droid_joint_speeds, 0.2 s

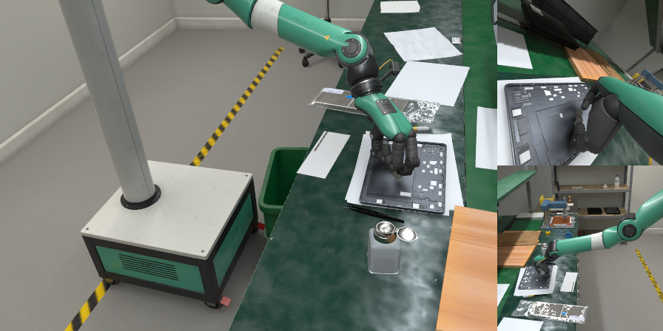R joints 15 40 34 -39 -44 54, 799 -279 12, 3 -13 -99, 64 -76 12, 19, tips 24 31 133, 26 85 135, 8 54 93. Camera 848 -1135 633, -34 75 -57, 94 34 -11

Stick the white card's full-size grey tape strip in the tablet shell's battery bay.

[0.03, 0.02, -0.01, 0.23, -0.06, -0.18, 0.84, 0.000, 0.000, 0.000, 0.000, 0.000, 0.000, 0.000, 0.000, 0.000]
